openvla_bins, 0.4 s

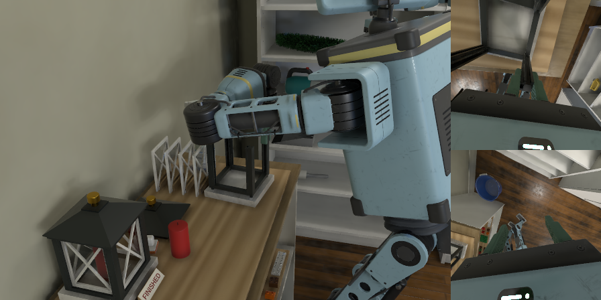R 584 -381 1685, 4 89 45, 95 -18 25, 77. L 130 -38 1411, 4 89 45, 42 -42 80, 20. Base. Camera 783, -5 -89 -45

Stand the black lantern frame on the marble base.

128 128 128 128 128 128 178 127 139 133 128 129 126 0 128 128 128
